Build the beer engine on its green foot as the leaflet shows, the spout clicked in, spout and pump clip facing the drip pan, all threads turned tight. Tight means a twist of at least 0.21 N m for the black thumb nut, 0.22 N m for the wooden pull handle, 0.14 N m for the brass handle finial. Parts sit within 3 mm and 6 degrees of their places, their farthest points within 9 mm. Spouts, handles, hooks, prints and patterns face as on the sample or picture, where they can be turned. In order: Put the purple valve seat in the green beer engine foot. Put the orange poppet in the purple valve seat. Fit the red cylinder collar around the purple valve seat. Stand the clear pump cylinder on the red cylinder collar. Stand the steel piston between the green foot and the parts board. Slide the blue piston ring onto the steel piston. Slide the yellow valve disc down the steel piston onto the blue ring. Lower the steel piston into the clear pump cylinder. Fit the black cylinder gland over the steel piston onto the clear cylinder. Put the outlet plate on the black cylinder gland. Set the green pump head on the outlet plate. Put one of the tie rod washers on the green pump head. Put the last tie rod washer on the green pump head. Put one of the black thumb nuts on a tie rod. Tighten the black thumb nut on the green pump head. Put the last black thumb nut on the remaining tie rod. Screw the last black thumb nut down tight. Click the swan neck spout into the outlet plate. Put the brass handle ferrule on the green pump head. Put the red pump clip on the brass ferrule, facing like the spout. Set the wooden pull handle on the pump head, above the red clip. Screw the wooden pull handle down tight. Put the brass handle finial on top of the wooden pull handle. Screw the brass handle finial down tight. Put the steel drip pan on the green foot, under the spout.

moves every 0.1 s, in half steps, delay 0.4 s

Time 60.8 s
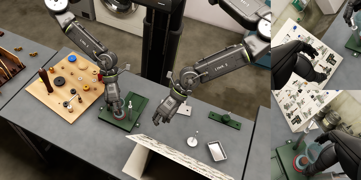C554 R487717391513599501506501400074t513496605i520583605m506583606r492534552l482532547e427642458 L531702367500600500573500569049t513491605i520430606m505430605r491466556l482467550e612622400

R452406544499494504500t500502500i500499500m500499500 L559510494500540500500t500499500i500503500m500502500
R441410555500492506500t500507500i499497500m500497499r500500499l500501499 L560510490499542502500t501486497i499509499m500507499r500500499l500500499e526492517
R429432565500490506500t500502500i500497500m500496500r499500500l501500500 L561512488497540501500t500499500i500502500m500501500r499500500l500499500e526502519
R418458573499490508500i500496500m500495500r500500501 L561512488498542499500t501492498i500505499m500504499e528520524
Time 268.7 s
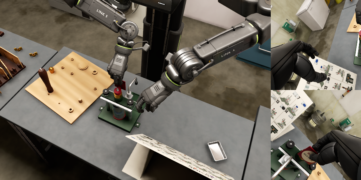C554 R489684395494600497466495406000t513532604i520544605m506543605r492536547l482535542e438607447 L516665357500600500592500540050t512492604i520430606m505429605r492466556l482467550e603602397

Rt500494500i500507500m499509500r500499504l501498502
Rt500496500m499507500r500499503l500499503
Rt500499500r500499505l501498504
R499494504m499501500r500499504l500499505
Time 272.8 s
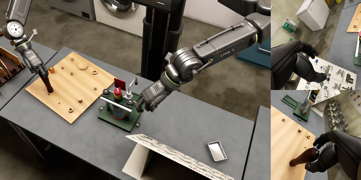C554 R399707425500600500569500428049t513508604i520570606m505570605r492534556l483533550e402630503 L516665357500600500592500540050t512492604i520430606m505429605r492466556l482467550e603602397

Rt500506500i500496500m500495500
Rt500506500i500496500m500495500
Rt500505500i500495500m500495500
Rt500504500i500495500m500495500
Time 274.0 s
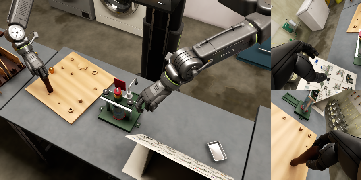C554 R399709425500600500569500428032t513515605i520560606m505559606r492534556l483533550e402631503 L516665357500600500592500540050t512492604i520430606m505429605r492466556l482467550e603602397

R510452495r500500498
R519432485r500500498l500500498
R543424465e498464487
R566426445i498487497r500500498l500500498e501462465
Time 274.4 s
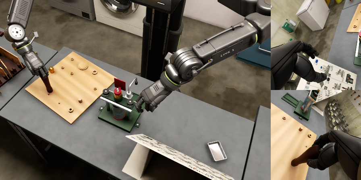C554 R400708425500600500569500428029t513518604i520560605m505560605r492534553l483533548e402630503 L516665357500600500592500540050t512492604i520430606m505429605r492466556l482467550e603602397

R585430433
R594432429
R599432433r500501498l500501499
R602434438
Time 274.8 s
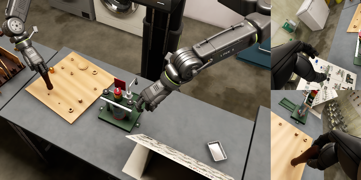C554 R404697421500600499569500428029t513518604i521559605m506559605r492533551l483533546e401626504 L516665357500600500592500540050t512492604i520430606m505429605r492466556l482467550e603602397

R604434443e516462442
R605434447e520458437
R608432452e524454438
R610434457r499501499l500501499e528452440
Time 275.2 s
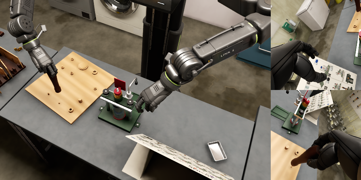C554 R422684408500600500569500428029t513518604i521559605m506559605r492534548l482534544e403619494 L516665357500600500592500540050t512492604i520430606m505429605r492466556l482467550e603602397

R613434463e532452441
R613434467e535450442
R615434474e539450443
R616434478e542450446
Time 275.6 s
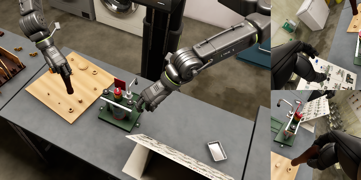C554 R438675400500600500569500428029t513518604i521559605m506559605r492534548l482534544e405613487 L516665357500600500592500540050t512492604i520430606m505429605r492466556l482467550e603602397

R616434485e548446448
R616436487
R616444493t503523494i497487497m499489497r500501500
R608458497
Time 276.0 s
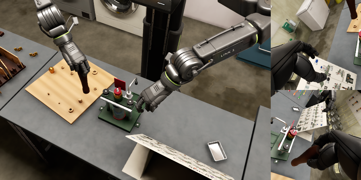C554 R460662393500600500569500428029t513518604i521559605m506559605r491535547l482535543e413601475 L516665357500600500592500540050t512492604i520430606m505429605r492466556l482467550e603603397

R584484501
R556508503e532486472
R528516505
hold
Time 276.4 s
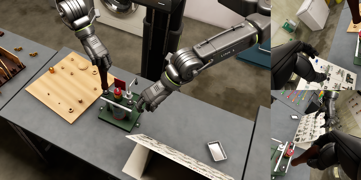C554 R478653391500600500569500428029t513518604i520560606m505559605r491535547l482535543e419594469 L516665357500600500592500540050t512492604i520430606m505429605r492466556l482467550e603603397

hold
R499500504
hold
Rt501523493
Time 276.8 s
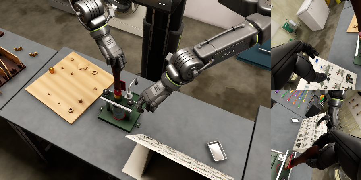C554 R487654391500600500569500428029t514518605i520560606m505559605r491536547l482535543e426590463 L516665357500600500592500540050t512492604i520430606m505429605r492466556l482467550e603603397

R499500502
R497502501501502498500
R497504501
R497506503
R499508504500500500500
R501510504t500523493
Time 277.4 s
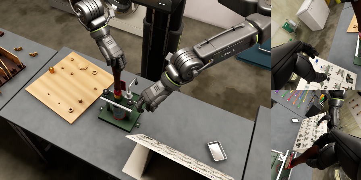C554 R487654391500600500569500428029t514518605i520560606m505559605r491536547l482535543e426590463 L516665357500600500592500540050t512492604i520430606m505429605r492466556l482467550e603603397

R501512504
R501516504
R499514504
hold
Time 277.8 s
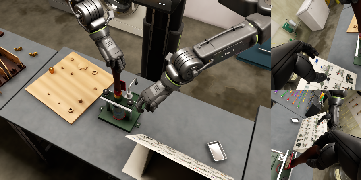C554 R487656391501600500569500427029t514518605i520560606m505559605r491536547l482535543e426591463 L516665357500600500592500540050t512492604i520430606m505429605r492466556l482467550e603603397

hold
hold
R499502502500534500500
R501502503502568501500e576396499
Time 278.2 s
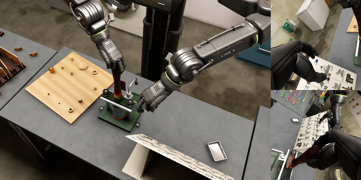C554 R487658391501600500569500427029t513518605i520560606m505559605r491536547l482535543e426592463 L516665357500600500592500540050t512492604i520430606m505429605r492466556l482467550e603603397

R499500504502590501500e599382498
R498502506500598500500e572430491
R499502504499602502500e533488481
R499500504497612501500e513530466
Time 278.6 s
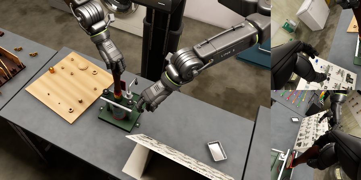C554 R487658391501600500561500421029t513518605i520559606m505559605r491536547l482535543e430585463 L516665357500600500592500540050t512492604i520430606m505429605r492466556l482467550e603603397

R497500503496612501500t503518496i499491498m500492498e508554454
R497500503496584501500t501506499i500497499m500497499e508548461
R499500504t499500500i500501500m500501500
R499500504500516500500t499499500i500501500m500501500
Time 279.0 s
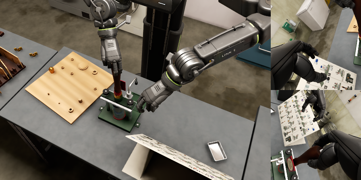C554 R487659391500600501508501400029t511518604i520559606m505559605r491536547l482535543e439578460 L517665357500600500592500540050t512492604i520430606m505429605r492466556l482467550e603603397

Rt500499500i500502500m500502500
Rt501498500i500503500m500502500
Rt501495500i500506500m500505500r500499501l500500501
Rt501491500i500510500m500510500r500499504l501498502
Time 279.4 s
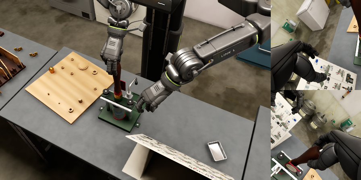C554 R487658391500600499465500406031t511516604i520560605m505560605r491536547l482535543e440583456 L516665357500600500592500540050t512492604i520430606m505429605r492466556l482467550e603603397

Rt501489500i500512500m500512500r500499503l500498504
Rt501492500r500499506l500499503
hold
Rl500500501
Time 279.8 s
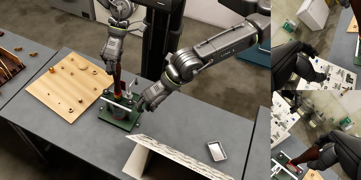C554 R487659391501600500463500407040t511512605i520565606m505565606r491535548l482535543e440583456 L516665357500600500592500540050t512492604i520430606m505429605r492466556l482467550e603603397

R503498505r500500502l500500501
R518492510l500500501
R530486518l501500501
R511488531l501500501
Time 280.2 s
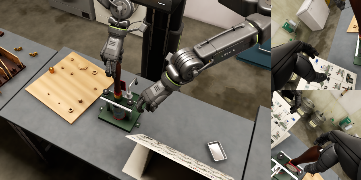C554 R487659391501600500464500407060t512503605i520576606m505575606r492534554l482533547e440583456 L516665357500600500592500540050t512492604i520430606m505429605r492466556l482467550e603603397

R483492541l500500501
R464496547l500500502
R467498550
R488500551i498494500
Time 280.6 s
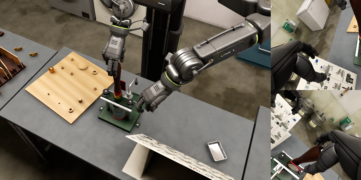C554 R490657393500600500464500407060t512503605i520576606m505575606r492534555l482533548e441582456 L516665357500600500592500540050t512492604i520430606m505429605r492466556l482467550e603603397

R511498545i498489501
R536498532i499486502e522490490
R553498517i501484502
R563498495i505485502
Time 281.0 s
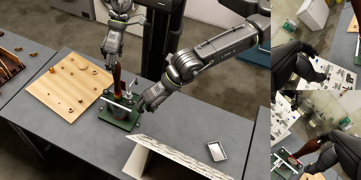C554 R486657398501600499464500407065t512503605i522585604m505576606r492534555l482533550e436581460 L516666356500600500592500540050t512492604i520430606m505429605r492466556l482467550e603603397

R561502473i507492501
R539504456i504500500
R517506447i501505500m504510500
R489506450i500507500m504518501
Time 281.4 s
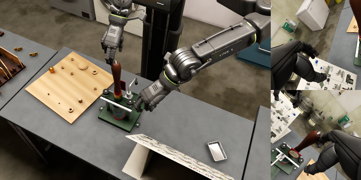C554 R487657404501600499462500408060t512503605i513575605m504575606r492534555l482533550e438579460 L515665357500600500592500540050t512492604i520430606m505429605r492466556l482467550e603603397

R462508463i500506500m503524501 L498504493500500500500
R442506486m501523500
R433502512m499516500e462498528
R444500530m497506500 L493494510
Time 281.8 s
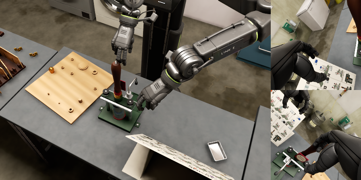C554 R497656399500600499463499407049t512503605i520571606m505559603r492534555l482533550e444581454 L517665358500600500592500540050t512492604i520430606m505429605r492466556l482467550e602603397

R467498544i498498500m498496501
R496498547i497494501m498491501
R518498543i498490501m499491501
R536498531i500487501m499494500
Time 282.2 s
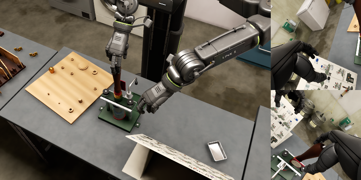C554 R489657396500600500464500407066t512503605i522578605m508585604r492534555l482533550e439582457 L516666356500600500592500540050t512492604i520430606m505429605r492466556l482467550e602603397

R552498515i502486501
R561500494i505487501
R561502473m501500500e544504466
R541502456i504501500
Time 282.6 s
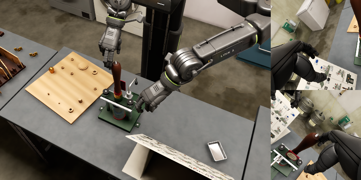C554 R485657403501600499462500407065t512503605i516583604m505578606r492534555l482533550e436580461 L516665357500600500592500540050t512492604i520430606m505429605r492466556l482467550e603603397

R521504448i502505500m504508500
R491506449i500506500m504517501
R465508459i500506500m503524502 L498504493
R440508483m503527501
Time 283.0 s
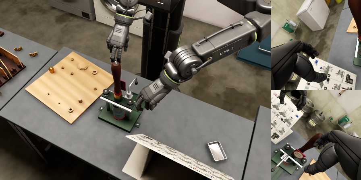C554 R492656404500600499462499408053t512503605i519568605m500569605r492534555l482533550e441580457 L516665358500600499592500540050t512492604i520430606m505429605r492466556l482467550e603603397

R432504510m502520500
R442502532m499509499
R467498544m497497501
R497496547i498494501m496491501e491488516
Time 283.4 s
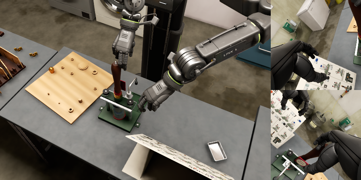C554 R496656396500600499464499407056t512503605i520574605m508568604r492534555l482533550e443581455 L518665357499600500592501540050t512492604i520430606m505429605r492466556l482467550e603603397

R520498542i499492501m497490501
R539498529i500489502
R553500513i501488502m500497500
R561500492i504488502
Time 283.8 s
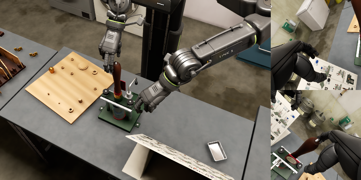C554 R485657399501600499463500407069t512503605i521582604m508586604r492534555l482533550e436582460 L515666357500600500592500540050t512492604i520430606m505429605r492466556l482467550e602603397

R561502473
R541502456i504500500
R521504448i503504499m503508500
R491506449i502506499m503517501e505510491
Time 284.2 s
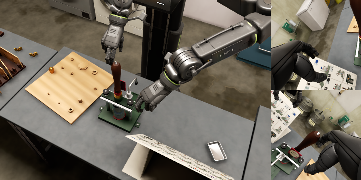C554 R489657405501600499462499408059t512503605i514572606m505576605r492534555l482533550e439580458 L515665358500600500592500540050t512492604i520430606m505429605r492466556l482467550e603603397

R469508461m503524502e489508503
R461508479i500503500m502526501
R468504496m501519500
Rm499509499r500501501
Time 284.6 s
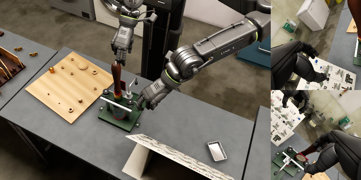C554 R496656399500600499463499407049t512503605i520571606m505558603r492534555l482533550e444581454 L517665358500600500592500540050t512492604i520430606m505429605r492466556l482467550e603603397

Rm498496501r500500501
Rm497490501
Ri499499500m498490501
Rm499493500
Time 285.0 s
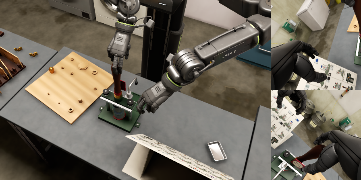C554 R491658395501600500463500407065t512503605i520576605m508586604r492534555l482533550e441582456 L516666356500600500592500540050t512492604i520430606m505429605r492466556l482467550e602603397

R494498504m500492500
R479498512m500491500
R466498521m500491500
R462500534m499490500
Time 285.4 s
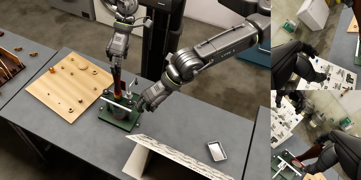C554 R492657395500600500464500407064t512503605i520576605m505582605r492533556l482533550e442582455 L517665357500600500592500540050t512492604i520430606m505429605r492466556l482467550e603603397

R465498545m499490499
R472494550i498494501m499492499
R479484546i498489502m500499500
R493450536i499488502m500504501e489470534
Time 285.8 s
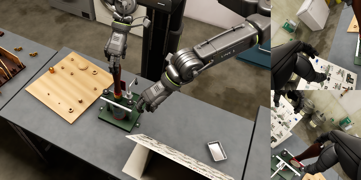C554 R489657395501600500464500407064t512503605i521578605m506580605r492533556l482533550e439582457 L516666356500600500592500540050t512492604i520430606m505429605r492466556l482467550e603603397

R503422522i500494500m500505501e499458537
R508432501502494501500i501500499
R509462480502488501500i501503500
R510486455500478500500
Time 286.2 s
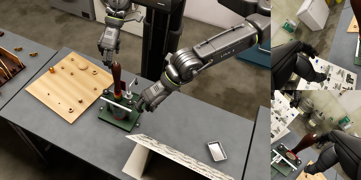C554 R483656403501600499463500407058t512503605i519576606m505571605r492533556l482533550e433579464 L516665357500600500592500540050t512492604i520430606m505429605r492466556l482467550e603603397

R511498439500470500500i500502500
R511512439500464500500
R509528451498464499500t501502500i500499500m500497500
R507550471498464499500t501504500i500496500m500495500
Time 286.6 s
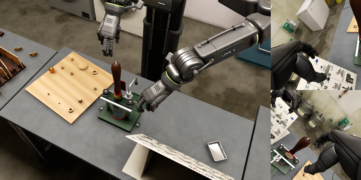C554 R485646403500600500466500406059t512503605i520574605m505575606r492533556l482533550e434575467 L516665357500600500592500540050t512492604i520430606m505429605r492466556l482467550e603603397

R504564489498464499500t500504500e485542482
R500562500498470499500t500504500i500496500m500496500
R499548504498470499500t500504500i500496500
R499528504500446500500t500508500m500496499r500500499l500500499
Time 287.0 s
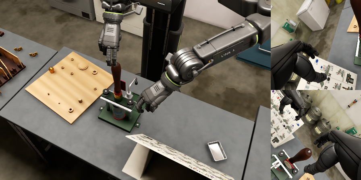C554 R487647393500600501485501401059t512503605i520575605m505575606r492533556l482533550e434580462 L516665357500600500592500540050t512492604i520430606m505429605r492466556l482467550e603603397

R499514504500414500500t500501500i500499500m500499500l501500500
R499504504500392500500t500508499i500496499m500496499
R497498501498384499500t500498500i500499500m500501500
R497496501499380497500t500498500
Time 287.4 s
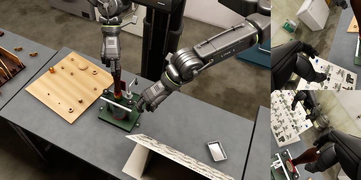C554 R487658391500600500507500400048t513509605i520570606m505569606r492533556l482533550e430588460 L516665357500600500592500540050t512492604i520430606m505429605r492466556l482467550e603603397

R497496501499378497500i500502500
R499498502499374496500
R501498503499378496500e540572448
R503498503499410496500
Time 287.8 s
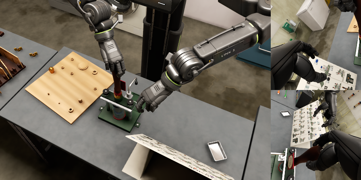C554 R487660391498600501557502418040t513514604i520567605m505566605r492533555l483533550e424595462 L516665357500600500592500540050t512492604i520430606m505429605r492466556l482467550e603603397

hold
hold
Rt500503500i500498500m500498500
Rt500508500i500492500m500492500
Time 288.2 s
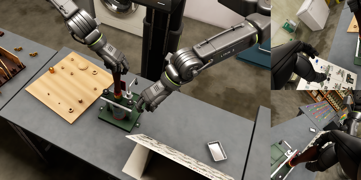C554 R487659391500600501599501484045t513510605i520569605m505568605r492533555l483533550e427613455 L516665357500600500592500540050t512492604i520430606m505429605r492466556l482467550e603603397

Rt500512500i500488500m500488500
Rt500507499i500497500m500497499
Rt501517496i499494499m500495498r500501498l500500498
Rt503528490i498489497m500489495r500500497
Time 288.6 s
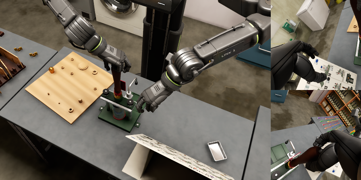C554 R487659391500600500600500497045t513511605i520568605m505568605r492533555l483533550e428614454 L516665357500600500592500540050t512492604i520430606m505429605r492466556l482467550e603603397

R501498504500504500500t503531488i498486496m500487495l500500498
R501498504500540500500t503532487i498483495m500484494r500500498l500500498
R501498503499584502500r500500498
R501498503497616501500r500500498l501500498e466430546
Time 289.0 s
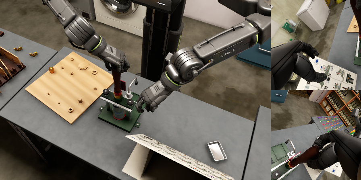C554 R487659391500600500600500497031t513518604i520561605m505561605r492534555l483533550e428614454 L516665357500600500592500540050t512492604i520430606m505429605r492466556l482467550e603603397

R501498503498628499500m499485495r500500498
R501498503499626497500
R501498503499620497500r500500498l500500498
R501498503499620497500e544424495
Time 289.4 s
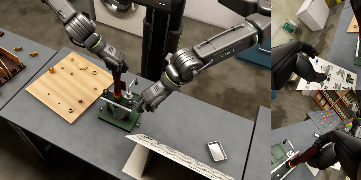C554 R487659391499600501597501476028t512519604i520560605m505560604r492534552l482533547e425612457 L516665357500600500592500540050t512492604i520430606m505429605r492466556l482467550e603603397

R500498500499626497500t510532487m500484494r500501498
R496498499496634499500
R496496501496638501500t515532488m499482494l500501499e581474450
R499494502496618501500
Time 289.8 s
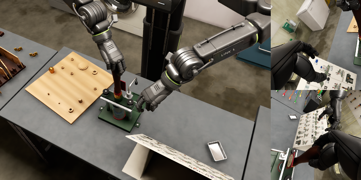C554 R487660391499600501556501417028t508520604i520560605m505561605r492533550l483533545e425593462 L516665357500600500592500540050t512492604i520430606m505429605r492466556l482467550e603603397

R505494504497576501500t518530488i497483495m500488495r499501499
Rm500493497l500501500
R515496500500512500500t518523491i498485496m500498499
Rt518518493i499489497m500499500r500501500
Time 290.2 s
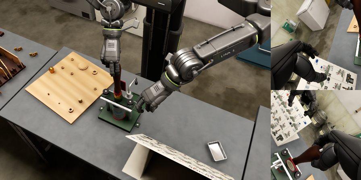C554 R486660391500600501484501401024t503522603i521559605m505557604r492534548l482533544e435586457 L516665357500600500592500540050t512492604i520430606m505429605r492466556l482467550e603603397

Rt509514496i499491498
Rt509513497i499492499m501500500
R516496497t509507498i499495499m501503500r500500501l500500501
Rt509495502i500502500m501509502r500498503
